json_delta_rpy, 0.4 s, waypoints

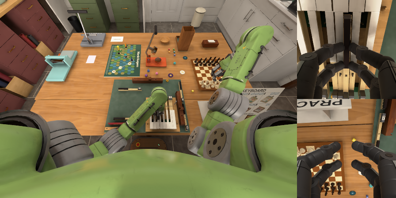R 504 -441 1062, 0 0 -100, 1 100 0, 17, tips 18 -17 146, 18 17 147, -18 16 147, -18 -16 147. L 341 -60 870, 1 -2 -100, 1 100 -2, 4, tips 19 10 146, 18 -10 146, -18 -10 147, -18 10 146. Base. Head 0 63. Camera 96 -2 1565, 45 0 -89, 0 -100 0

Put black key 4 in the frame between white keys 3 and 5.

{"right": {"position": {"x": -0.3, "y": 0.2, "z": 0.3}, "thumb": {"thumb_x": 0.0, "thumb_y": -0.1, "thumb_z": 0.0}, "index": {"index_x": 0.0, "index_y": -0.5, "index_z": -0.1}, "middle": {"middle_x": 0.0, "middle_y": 0.3, "middle_z": 0.1}, "ring": {"ring_x": 0.0, "ring_y": 0.1, "ring_z": 0.1}}, "left": {"position": {"x": -0.5, "y": 0.3, "z": -2.5}, "rotation": {"roll": -0.4, "pitch": 0.5, "yaw": 0.0}, "grip": 0.00, "thumb": {"thumb_x": 0.0, "thumb_y": -9.0, "thumb_z": -4.0}, "index": {"index_x": 0.0, "index_y": 14.5, "index_z": -6.5}, "middle": {"middle_x": 0.0, "middle_y": 15.0, "middle_z": -6.5}, "ring": {"ring_x": 0.0, "ring_y": -14.5, "ring_z": -6.5}}, "base": {"forward": -0.1, "left": 0.1, "turn_left": 0.0}, "head": {"pan": 0.0, "tilt": -0.2}}
